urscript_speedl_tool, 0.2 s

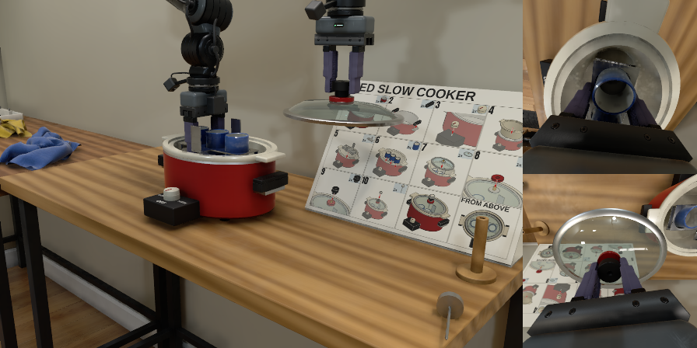R 149 98 967, 0 100 0, -84 0 54, 37. L -121 245 1111, 0 100 1, 66 -1 75, 62. Base. Camera 369, 0 26 96, 100 0 0

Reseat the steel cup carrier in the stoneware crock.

speedl(in_tool([0.000, 0.000, 0.000, 0.00, 0.00, 0.00]), a=5) # right
rq_move(182) # right
speedl(in_tool([0.009, 0.017, -0.109, 0.00, 0.00, 0.00]), a=5) # left
rq_move(120) # left
set_base([0.000, 0.000, 0.00])
